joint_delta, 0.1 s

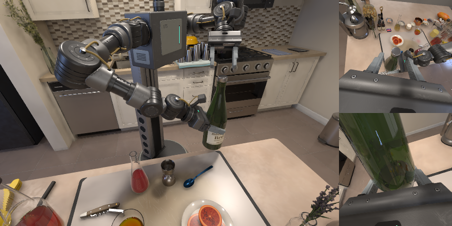R joints 84 70 -123 115 9 -9 -106, 546 -306 149, 68 57 -47, 64 -77 0, 81. L joints 96 -12 -72 79 -61 -18 -71, 523 -272 379, 31 -70 -64, -91 -41 0, 62. Torso joints 882. Camera 677 -819 535, -49 68 -55, 83 56 -3

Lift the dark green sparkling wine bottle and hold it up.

R502504500503499501498490 L500503502510497497506500
